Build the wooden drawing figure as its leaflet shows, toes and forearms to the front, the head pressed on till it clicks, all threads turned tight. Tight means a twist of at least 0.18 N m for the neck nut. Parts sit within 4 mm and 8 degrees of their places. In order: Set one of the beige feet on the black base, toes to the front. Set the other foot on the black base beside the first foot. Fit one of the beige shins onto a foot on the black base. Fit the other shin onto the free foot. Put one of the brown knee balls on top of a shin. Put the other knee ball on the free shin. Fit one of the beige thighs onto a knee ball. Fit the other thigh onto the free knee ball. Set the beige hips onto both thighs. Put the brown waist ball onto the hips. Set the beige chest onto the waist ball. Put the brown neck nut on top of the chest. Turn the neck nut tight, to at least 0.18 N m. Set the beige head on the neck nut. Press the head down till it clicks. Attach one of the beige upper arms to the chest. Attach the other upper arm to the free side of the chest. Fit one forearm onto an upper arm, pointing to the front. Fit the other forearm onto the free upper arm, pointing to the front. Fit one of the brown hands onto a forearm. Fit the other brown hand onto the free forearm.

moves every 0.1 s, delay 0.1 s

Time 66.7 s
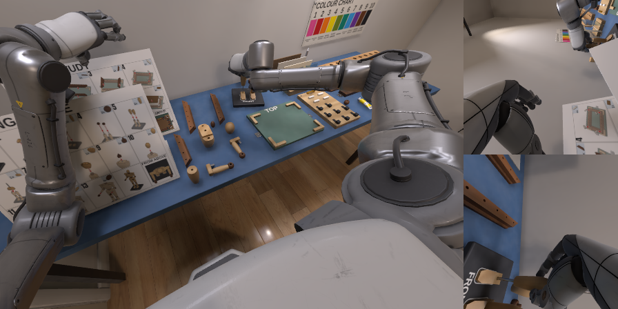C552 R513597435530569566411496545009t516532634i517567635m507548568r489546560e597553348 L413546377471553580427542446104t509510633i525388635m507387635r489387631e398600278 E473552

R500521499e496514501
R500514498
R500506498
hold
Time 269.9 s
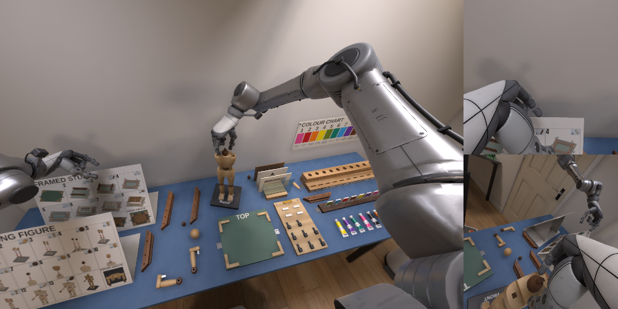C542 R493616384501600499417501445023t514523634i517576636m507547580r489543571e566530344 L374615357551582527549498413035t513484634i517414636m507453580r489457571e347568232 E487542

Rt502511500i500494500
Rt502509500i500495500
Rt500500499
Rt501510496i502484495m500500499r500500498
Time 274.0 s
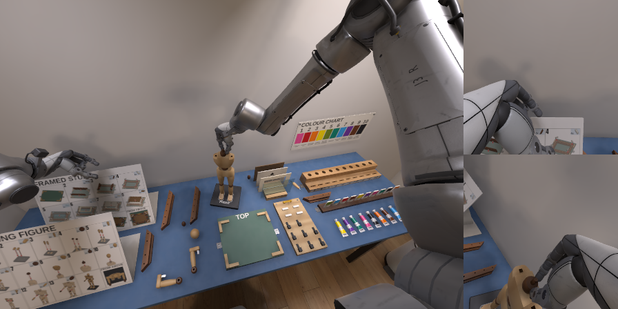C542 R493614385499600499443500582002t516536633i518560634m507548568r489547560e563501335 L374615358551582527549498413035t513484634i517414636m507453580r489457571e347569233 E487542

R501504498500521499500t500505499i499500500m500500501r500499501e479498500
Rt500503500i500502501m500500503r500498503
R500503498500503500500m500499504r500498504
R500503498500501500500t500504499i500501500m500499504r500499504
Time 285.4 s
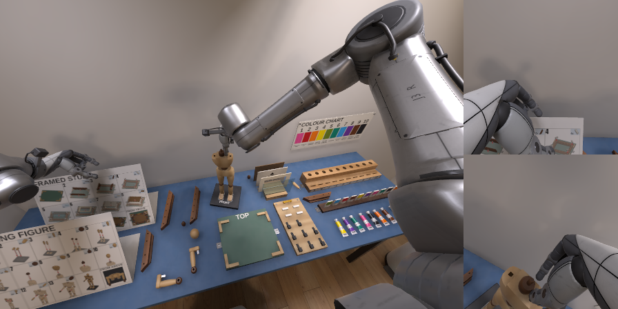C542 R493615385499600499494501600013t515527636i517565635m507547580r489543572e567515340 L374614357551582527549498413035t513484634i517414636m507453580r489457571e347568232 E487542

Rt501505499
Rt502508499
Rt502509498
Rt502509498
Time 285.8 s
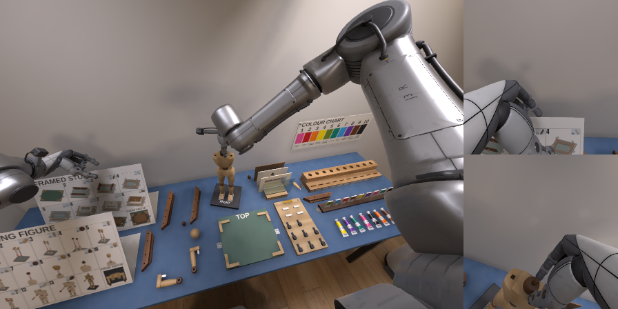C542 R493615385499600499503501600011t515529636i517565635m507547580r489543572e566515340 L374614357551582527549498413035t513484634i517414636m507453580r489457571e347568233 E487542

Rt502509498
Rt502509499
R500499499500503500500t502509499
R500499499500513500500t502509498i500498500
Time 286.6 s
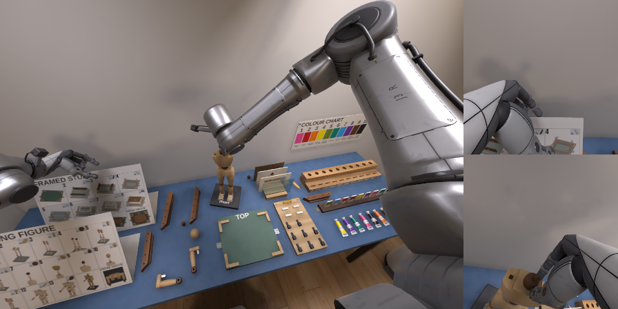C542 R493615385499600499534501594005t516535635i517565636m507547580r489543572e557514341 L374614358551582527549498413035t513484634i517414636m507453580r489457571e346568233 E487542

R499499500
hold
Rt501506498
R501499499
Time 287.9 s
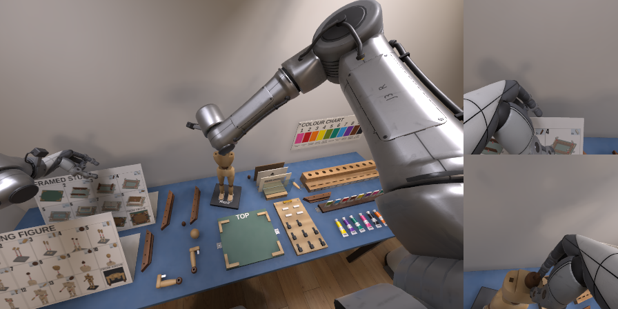C542 R493615384500600500543500590012t516531633i516573635m507547580r489543572e555515341 L374615357551581527549498413035t513484634i517414636m507453580r489457571e347568232 E487542

Ri500505500
Rt500498501i500500501
hold
hold
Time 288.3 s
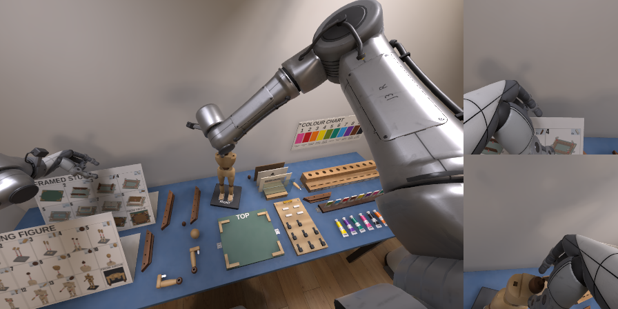C542 R494615384500600500543500590024t514523634i516579635m507547580r489543572e555515341 L374614357551582527549498413035t513484634i517414636m507453580r489457571e347568232 E487542

Ri500499500
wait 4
R502499499
R503499499
hold
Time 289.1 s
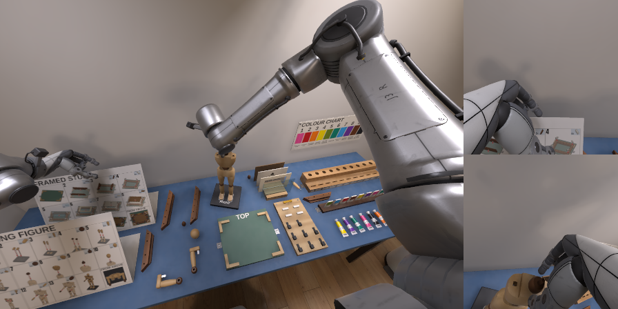C542 R494615384500600500543500590023t514523634i516579635m507547580r489543572e555515341 L374614357551582527549498413035t513484634i517414636m507453580r489457571e347568232 E487542

hold
hold
R500499499500488500500t500499500i500501500
R500499499500475500500
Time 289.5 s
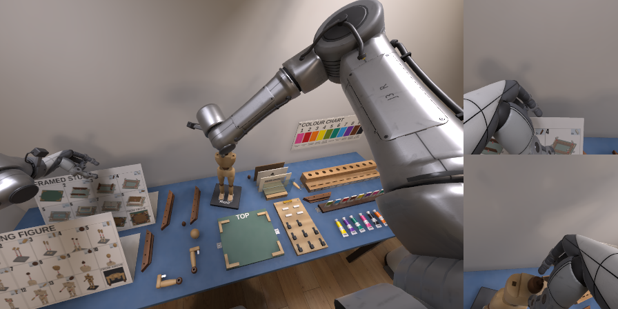C542 R494615384500600500538500592023t514523634i517579635m507547580r489543572e557514341 L374615357551581527549498413035t513484634i517414636m507453580r489457571e347568232 E487542

R501499499500461500500e532501498
R501499499500452501500
R501500498500447501500e541506496
R502501498500446501500
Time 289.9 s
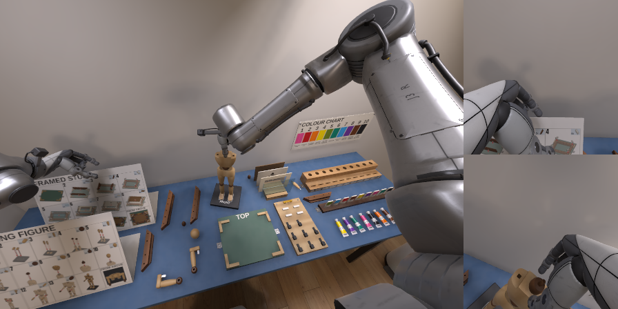C542 R493615384501600500487500599025t514523634i517580636m507547580r489543572e567514340 L374614357551581527549498413035t513484634i517414636m507453580r489457571e347568233 E487542

R502501499500446501500
R502501499500448501500e510494495
R501500499500455501500
R501499499500464501500
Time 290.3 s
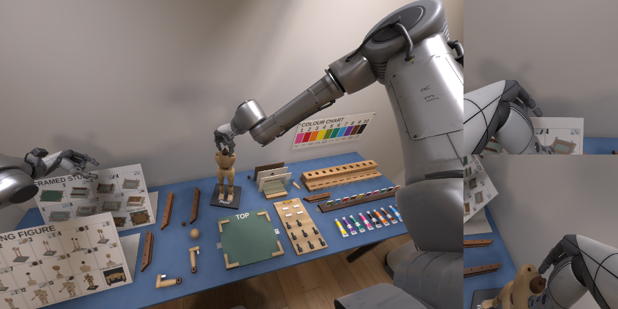C542 R493616384501600500424500565025t514523634i517580636m507547580r489543572e578514338 L374614357551582527549498413035t513484634i517414636m507453580r489457571e346568232 E487542

R501499499500479501500
R502499499499492501500
hold
R502499499500500500500
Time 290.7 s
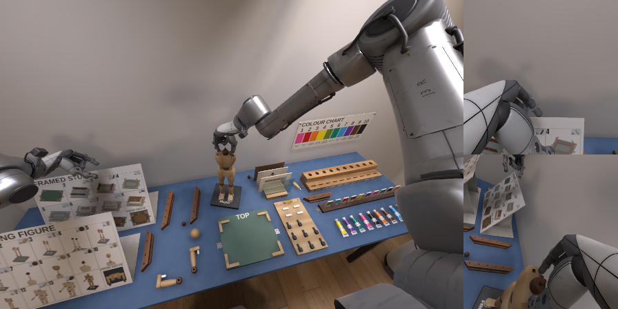C542 R493616384500600500410500543025t514523634i517580636m507547580r489543572e574510337 L374614357551582527549498413035t513484634i517414636m507453580r489457571e347568232 E487542

R502500499
hold
hold
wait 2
R501500499
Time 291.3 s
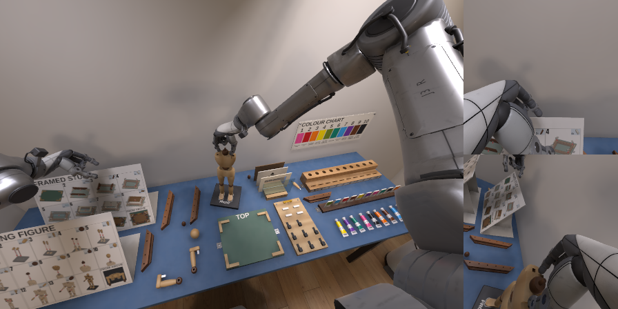C542 R493616384500600500410500543025t514523634i517580636m507547580r489543572e574510337 L374614357551582527549498413035t513484634i517414636m507453580r489457571e347568232 E487542

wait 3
Rt501503500i500496500
Rt501507500i500493500
Rt502510500i500490500
Rt502511500i500489500
Rt500502499i500497499
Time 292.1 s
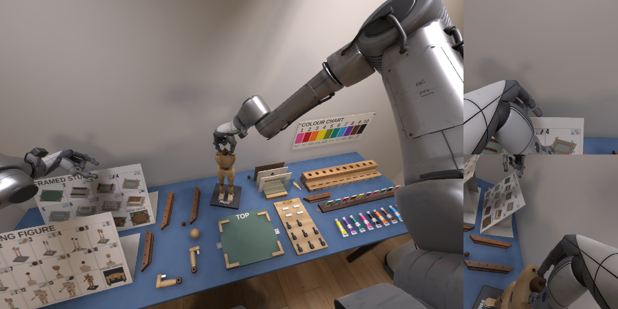C542 R493616384500600500410500543015t515528634i517573636m507547580r489543572e574510337 L374614357551582527549498413035t513484634i517414636m507453580r489457571e347568232 E487542

Rt501515495i502484494m500500498r500501498
Rt503531487i505469486m500500496r500500497
Rt505542480i507461479r500500497
Rt505540481i506462480m500500497r500500497
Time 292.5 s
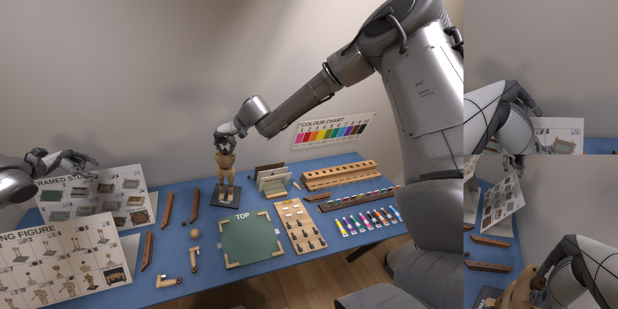C542 R493617384500600500410500543010t515531633i518569635m507547578r489544570e574510337 L374614357551582527549498413035t513484634i517414636m507453580r489457571e347568232 E487542

R502498498t505541481i504461479m500500497r500500497
R502498498500504500500t505540480m500500497r500500497
R501498499500512500500t505541480m500500497r500500497
R501498499500519500500t505541480m500500497r500501497
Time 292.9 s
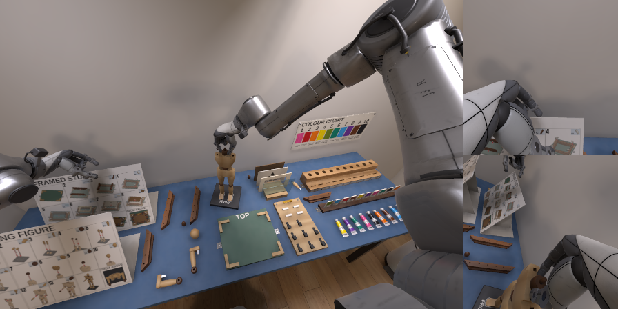C542 R493616384500600500410500544009t516532633i517569635m507547574r489543566e575510337 L374614357551581527549498413035t513484634i517414636m507453580r489457571e347568232 E487542

R502498499500523500500t505540480i508462479m500500497r500501497
R503499500500524501500t504533485i506469485m500500497r500501497
R503499501501525500500t502522490i504480490m500500497
R503500501501520500500t502525488i505477488m500501498r500501498
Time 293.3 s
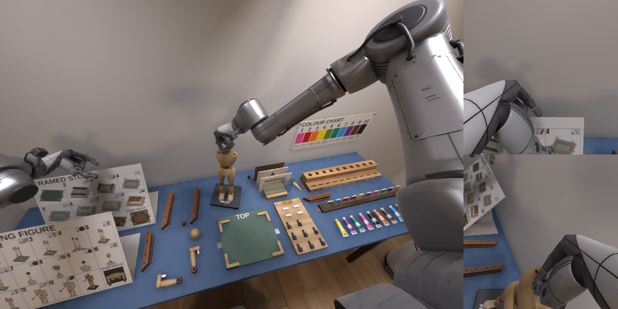C542 R493616384500600499430500571000t518545630i519555631m507547570r489545562e580516338 L374614358551581527549498413035t513484634i517414636m507453580r489457571e347568233 E487542

R502500501t498489504i498511504m499500511r500499510
R503500502500503500500t499496502i499507503
Rt500512496i501493497m500500506r500499506
Rt503529486i504480489m500500497r500501497
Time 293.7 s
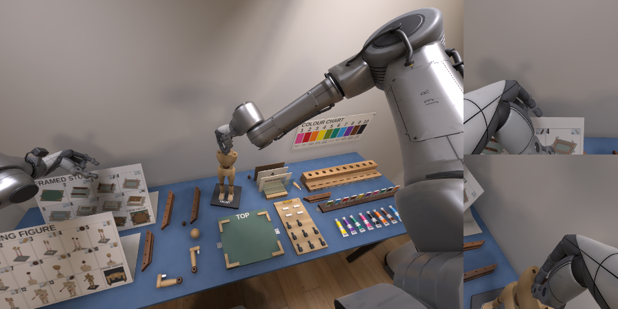C542 R493616384500600500440500580000t517540633i519555632m506547578r490543569e580517339 L374614358551581527549498413035t513484634i517414636m507453580r489457571e347568233 E487542

Rt503530485i504478487m500500497r500500497
Rt503526488i504481490m500500497r500500497
Rt502522490i503485492
Rt499505497i500500499m500500501r500500501
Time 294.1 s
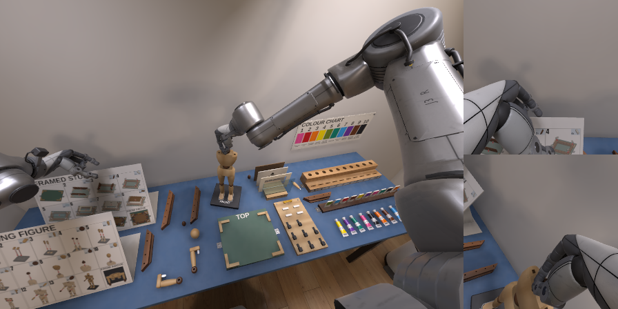C542 R493616384500600500440500580000t518544632i519554631m507547575r489544566e580517339 L374614358551581527549498413035t513484634i517414636m507453580r489457571e347568233 E487542

Rt497485502i498519504m500499504r500500504
Rt496478502i497526504m500499504r500500505
R503500501i497529505m500500502
Ri497523502m500501502
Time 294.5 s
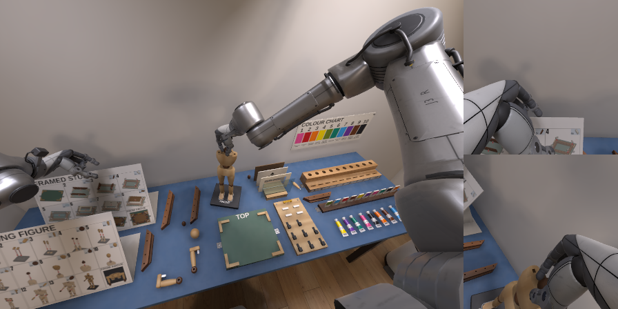C542 R493616384500600500440500580021t514525634i516577635m507546579r489544571e580517339 L374614358551582527549498413035t513484634i517414636m507453580r489457571e347568233 E487542

Ri499506500
Ri500498500m500500501
Ri501495500
hold
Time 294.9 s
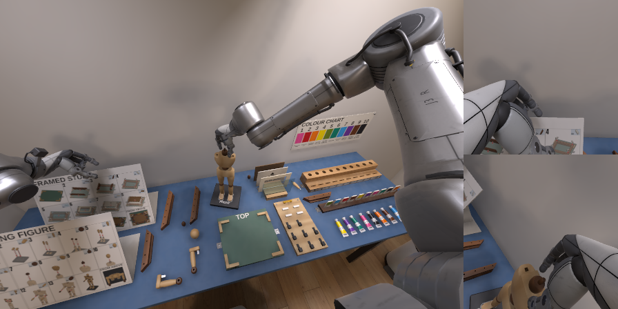C542 R493616384500600500440500580027t514521634i516582635m507547580r489544571e580517338 L374614357551582527549498413035t513484634i517414636m507453580r489457571e347568232 E487542

hold
hold
hold
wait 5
R502487499500497500500
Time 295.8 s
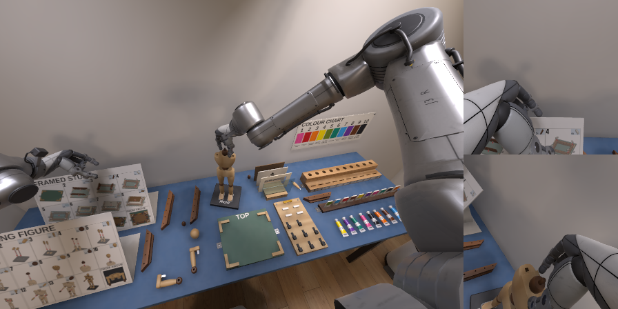C542 R493616384500600500440500580026t514521634i516581635m507547580r489544571e580517338 L374614357551582527549498413035t513484634i517414636m507453580r489457571e347568232 E487542

R502476499500494500500
R501470499500493500500
R501474498500493500500
R501483498
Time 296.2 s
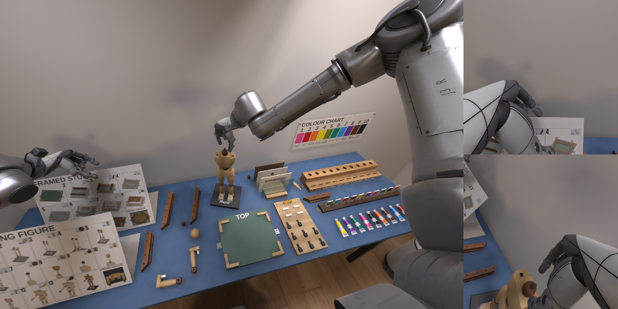C542 R493606384500600500434500575026t514521634i516581635m507547580r489544571e580508335 L374614357551581527549498413035t513484634i517414636m507453580r489457571e347568232 E487542

R501493499500498500500
hold
hold
hold
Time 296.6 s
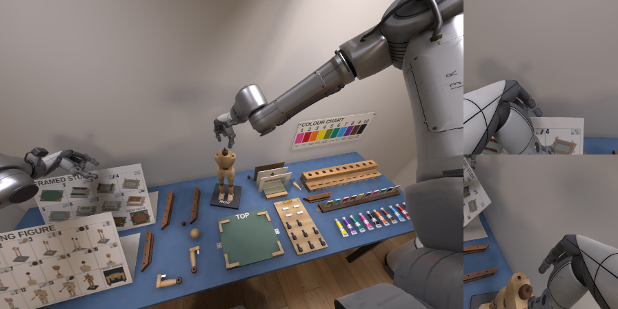C542 R493605384500600500432500574026t514521634i516581635m507547580r489544571e579506334 L374614357551582527549498413035t513484634i517414636m507453580r489457571e347568232 E487542

Rt499497501i500504501m500500505
Rt498487502i502512502m499504523
Rt496477501i506523501m498528546
R502500499t496474498i507522499m499551546
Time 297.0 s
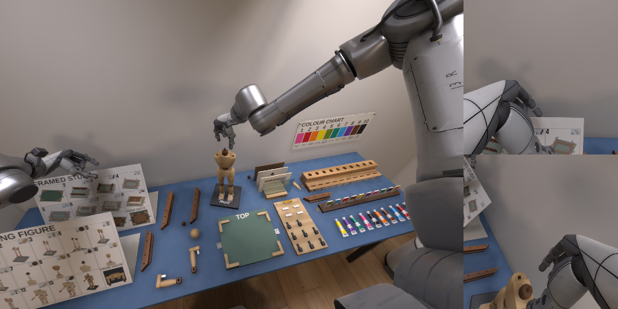C542 R493605384500600500432500574049t511508636i519594637m505552607r489544571e579506334 L374614357551582527549498413035t513484634i517414636m507453580r489457571e347568233 E487542

Rt497482497i507518497m501559528
Ri504510498m502536508
Rm501519501
hold
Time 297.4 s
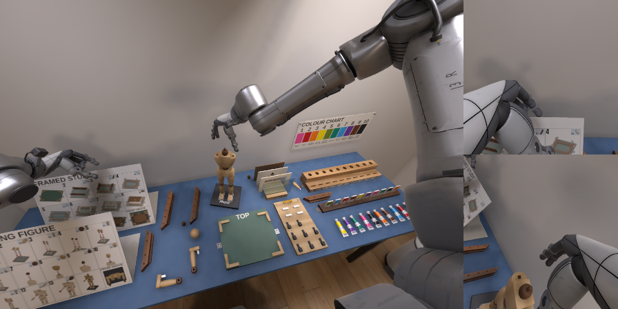C542 R493605384500600500432500574104t509491633i526613635m506609635r489544571e580506334 L374614357551582527549498413035t513484634i517414636m507453580r489457571e347568232 E487542

hold
Rt501504501i500498501m500497500
Rt501507501i500495501m500493500
Rt502510501i500492501m500490500
Rt502510500i500490500m500490500
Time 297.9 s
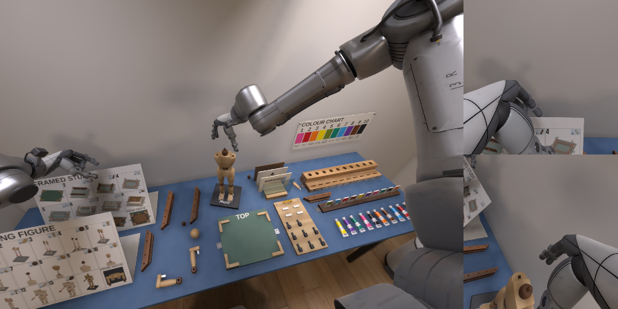C542 R493605384500600500432500574099t509494634i526610636m506609635r489544571e580506334 L374614357551582527549498413035t513484634i517414636m507453580r489457571e347568232 E487542

Rt502509500i500490500m500490500
Rt501509500i500491500m500489500
Rt502509500i500491500m500489500
Rt502510500i500490500m500489500
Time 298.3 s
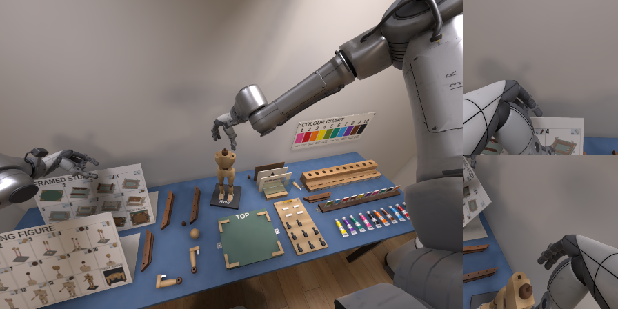C542 R493605384500600500432500574071t512508634i525596636m506594635r489544571e580506334 L374614357551582527549498413035t513484634i517414636m507453580r489457571e347568232 E487542

Rt502509500i500491500m500489500
Rt502509500i500491500m500495500
Rt500502500i500496500m501495500
Rt500502500i500495500
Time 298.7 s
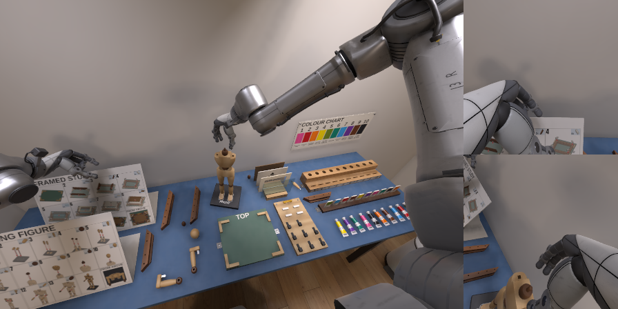C542 R493605384500600500432500574050t513518634i525585636m506583635r489544571e580506334 L374614357551582527549498413035t513484634i517414636m507453580r489457571e347568232 E487542

Rt500501499i500497499
Rt501513498i500492499m500494499r500500498
Rt500502500i500499500m500499500r500499500
Rt500505500i500497500m499497499
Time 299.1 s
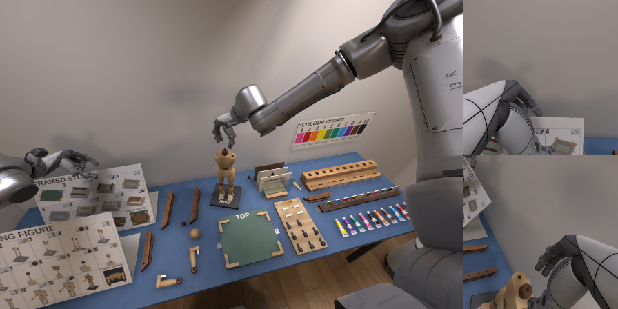C542 R493605384500600500432500574040t514523633i525579635m507579635r489544571e580506334 L374614357551582527549498413035t513484634i517414636m507453580r489457571e347568232 E487542

Rt499495501i500502500m500502500r500500501
Rm500502500
hold
Rt500499500
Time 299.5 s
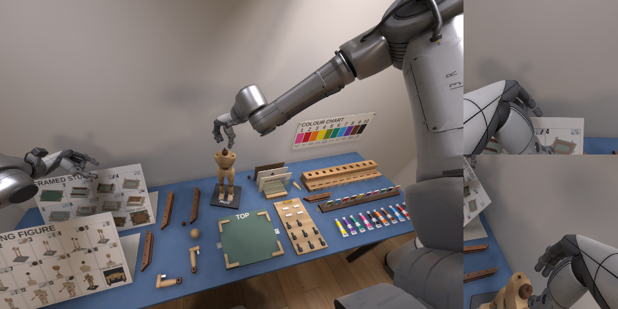C542 R493605384500600500432500574042t514522634i525579635m507580635r489543571e580506334 L374614357551582527549498413035t513484634i517414636m507453580r489457571e347568232 E487542

hold
R501503499
R501508499
R501510499
R502510499
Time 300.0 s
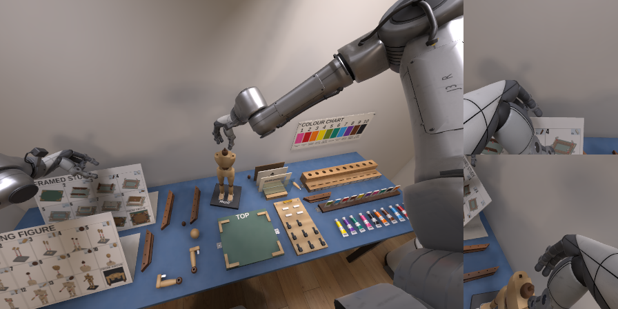C542 R493607384500600500432500574041t514522634i525579635m507580635r489543571e580509335 L374614357551582527549498413035t513484634i517414636m507453580r489457571e347568233 E487542

R502510498
R501510498
R501510498
R501510499
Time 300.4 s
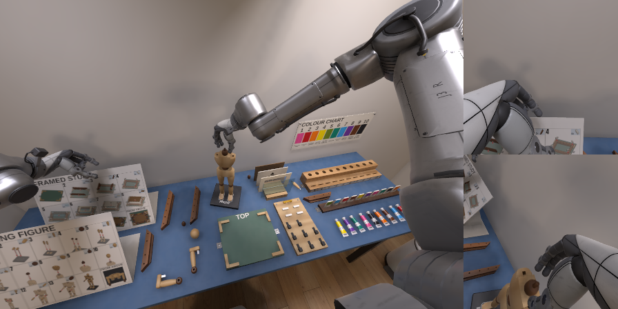C542 R493612384500600500432500574041t514522634i525579635m507580635r489543571e580513337 L374614357551582527549498413035t513484634i517414636m507453580r489457571e347568232 E487542

R502510499
R502510499
R502506499
hold
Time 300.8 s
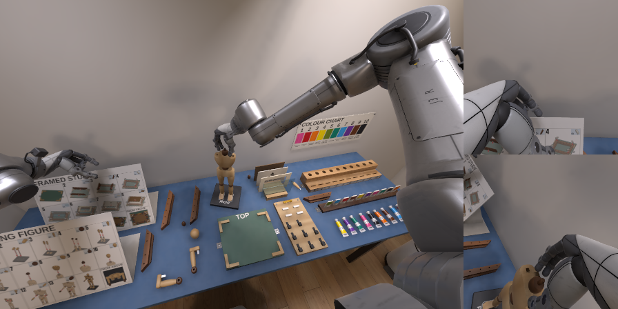C542 R493616384500600500432500574041t514522634i525579635m507580635r489543571e581516338 L374614357551582527549498413035t513484634i517414636m507453580r489457571e347568232 E487542

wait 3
R501499499t501504500i500497500m500497500
Rt501507500i500494500m500494500
Rt502510500i500491500m500491500
Rt502510500i500489500m500489500
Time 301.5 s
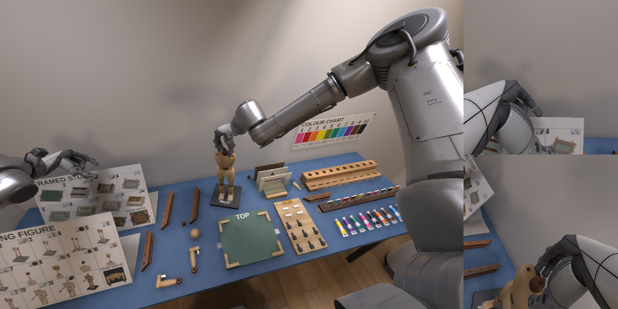C542 R493616384500600500432500574035t514525634i525577635m507577635r489543571e581517338 L374614357551582527549498413035t513484634i517414636m507453580r489457571e347568232 E487542

Rt500503500i500498500m500499500
Rt501515495i499494498m499494497r500500498
Rt503529488i498488495m499488494r500500497
Rt504535484i498483493m499482492r500500497
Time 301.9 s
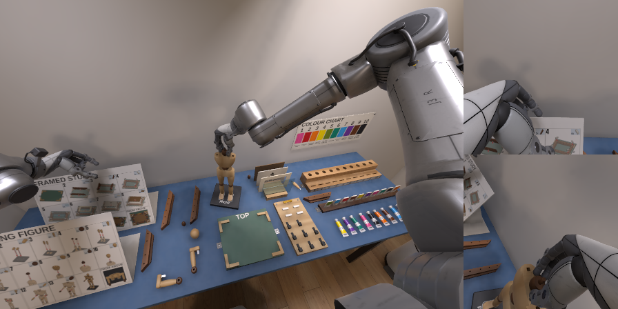C542 R493616384500600500432500574020t516534633i525569635m506570635r489544570e581517338 L374614357551582527549498413035t513484634i517414636m507453580r489457571e347568232 E487542

R501499499t503532486i498483494r500500497
Rt502527489i497485495m500484494r500500497
R501499499500504500500t502527489i497485495m500485494r500500497
R501499499500512500500t502527489r500500497
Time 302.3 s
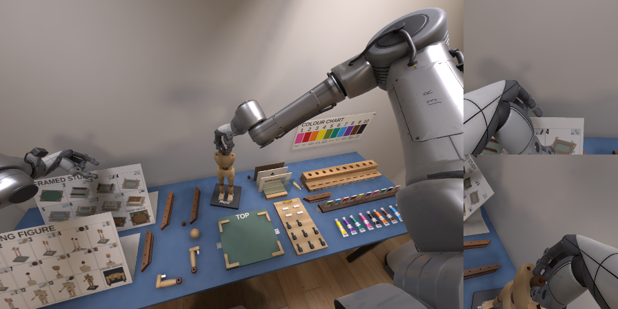C542 R493616384500600500432500574017t516536633i526568635m506569634r490544567e581517338 L374614357551582527549498413035t513484634i517414636m507453580r489457571e347568232 E487542

R501500498500519500500t502528489r500501497
R501500498500524500500t502528489r500501497e488505505
R501500498500526500500t502531486i497484494m500484493
R501500499500527500500t503533485i496483494m500483492r500501498
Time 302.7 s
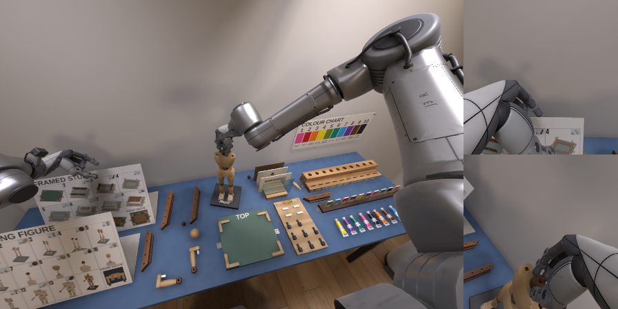C542 R493616383500600500451500587017t516535633i527568635m506569635r489544563e580519339 L374614357551582527549498413035t513484634i517414636m507453580r489457571e347568232 E487542

R501500499500522500500t503533485
R501499499500512500500t503533485r499501499
Rt503533485r499501499
Rt503532485
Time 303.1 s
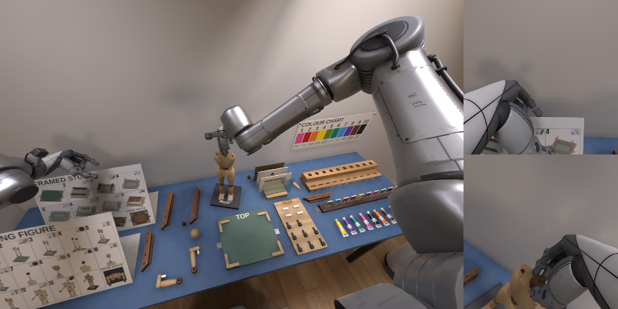C542 R493616383500600500477500597017t516535633i527568635m507569635r489546561e575520340 L374615357551582527549498413035t513484634i517414636m507453580r489457571e347568232 E487542

Rt502532486i496484494m499483493
Rt501517495i498492498m499491497 L506502497500502501500t500502500i500498500
Rt500499500i500499500m500499500 L516509495500505502500
Ri500501500m500501500 L528517493500510503500
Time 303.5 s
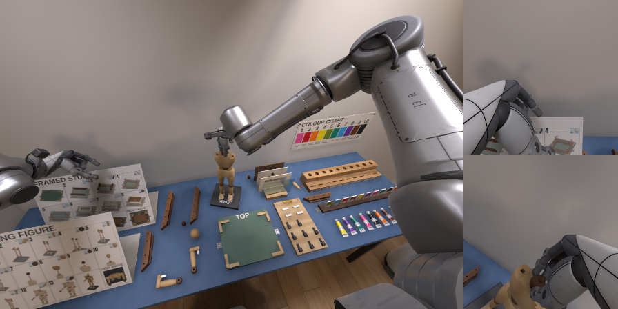C542 R493616384500600500477500597019t516534634i527568635m507570635r488546560e575519340 L377616357551582525546498411036t513486634i517413636m507453580r489457571e347569233 E487542

R502499499 L537523491500513504500
R502498499500501500500t500501500i500501500m500501500e495497500 L543527489500515505500
R501497499t500500499i500501500 L546529487500516505500
R501493499t499496500i500505500m500505500r500499501 L546529487500517505500
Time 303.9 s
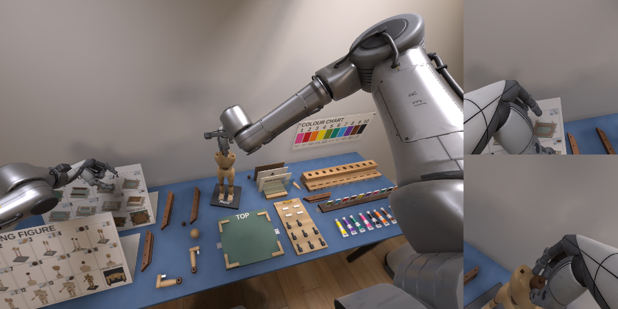C542 R493616383500600500478500597022t516532634i528570635m507571635r488546560e575519340 L390626353550585517531501405037t513486634i517413636m507453580r489457571e348574234 E487542

R501487499t498490500i499510500m500510500r500498505 L545529488500517504500
R501480497500500501500t498490501r501499506 L546529488500517504500
R501474493499499502500i499505500m500504500r501499506 L546529488500516505500
R501479484498496505500i499501500r500499506 L546529488500516505500
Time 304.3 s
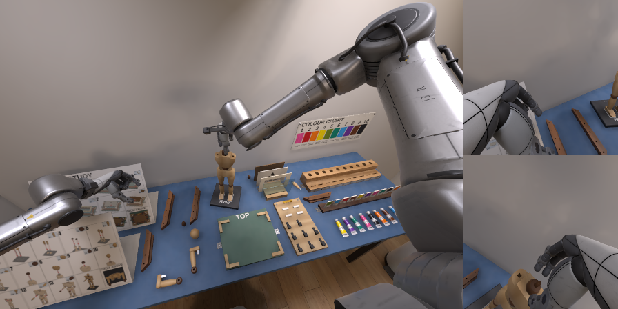C542 R493610383499600499478500598041t514523634i527579635m507581635r489545565e575515339 L408638348547588505507502400037t513486634i517413636m507453580r489457571e351581238 E487542

R501492471496493510500m500499500r500499505e524501494 L546529488500516505500
R501506461494491513500 L546529488501517505500
R501512458494490515500 L546529488500517505500
R500514457493489515500 L546529487500516505500
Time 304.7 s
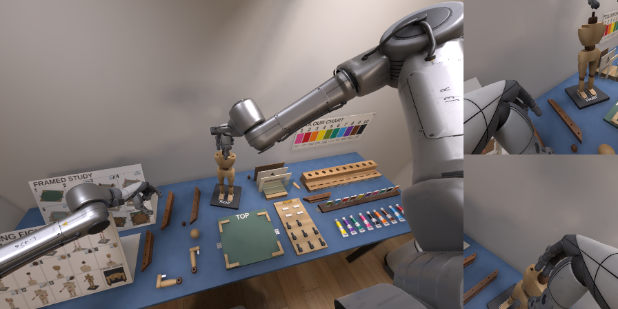C542 R492609369484598492466502594042t514521634i526579635m507580635r489544571e588518336 L428653342539592494481502402037t513486634i517413636m507453580r489457571e357592246 E487542

R499515456493489515500 L546529488500516505500
R498514455493489516500 L546529488500516505500e518517525
R499514456493489516500 L545529488500516505500
R499513462494490514500e526536492 L539529488500514504500
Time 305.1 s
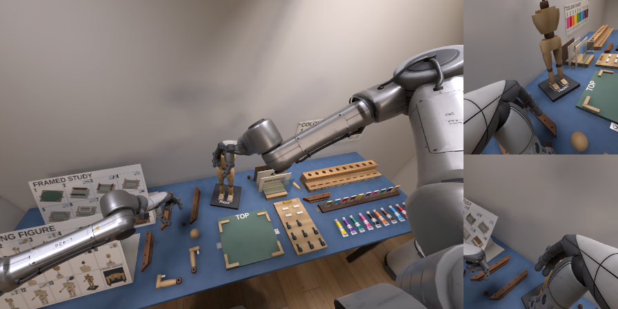C542 R490613353468593482454502589042t514521634i526579635m507580635r489544571e598529334 L444664338531594487462500408037t513486634i517413636m507453580r489457571e362598252 E487542

R499511469495492511500e517528494 L530531490500510503500
R499507480497495507500e510520496 L519530493500506501500
R499502490 L510527495
R499500496 L504520496
